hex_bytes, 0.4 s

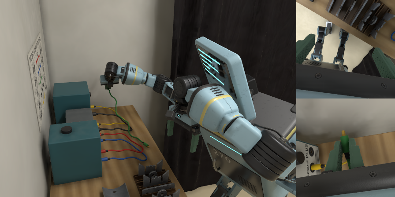R -237 580 1459, -21 77 61, 94 -2 34, 14. L 139 483 727, 0 100 0, -59 0 81, 110. Base. Camera 1615, 2 41 91, 100 -4 0

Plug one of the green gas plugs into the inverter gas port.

77C7327ADB997EB3E1FF6800800800800800800000800800800
